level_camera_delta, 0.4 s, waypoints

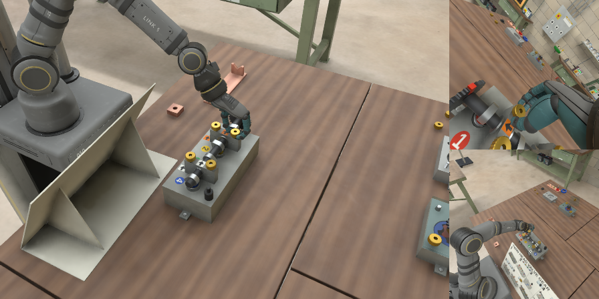R 31 659 731, 0 100 0, 88 0 -47, 22, tips 13 20 104, 18 55 106, 3 53 106. Base. Camera 1635, 0 70 71, 100 0 0

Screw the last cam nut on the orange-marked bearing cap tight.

R499502500500529500481t501517496i500488497m501495497 B500500500
